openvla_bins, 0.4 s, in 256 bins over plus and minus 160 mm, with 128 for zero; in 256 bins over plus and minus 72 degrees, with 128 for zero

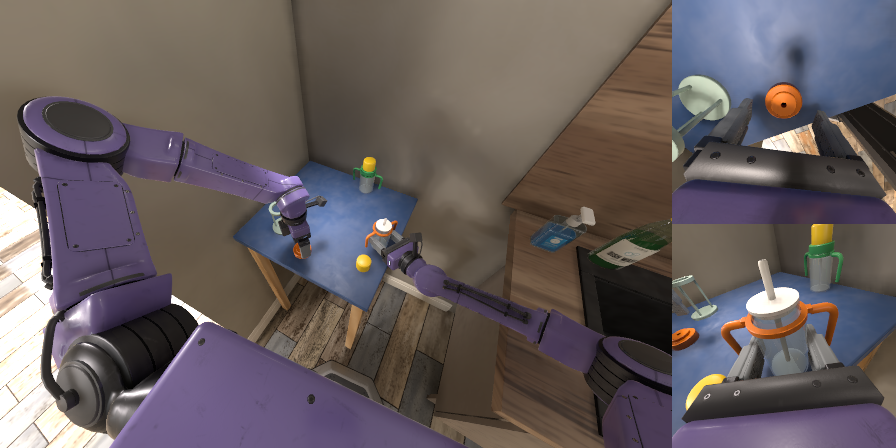R 145 38 735, -48 -52 71, 87 -39 30, 57. L -112 58 704, -1 62 79, 44 71 -55, 85. Base. Head 22 52. Camera 648, 0 -61 -79

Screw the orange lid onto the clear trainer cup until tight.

128 128 128 128 128 128 136 129 144 150 128 128 128 231 128 128 128 128 128
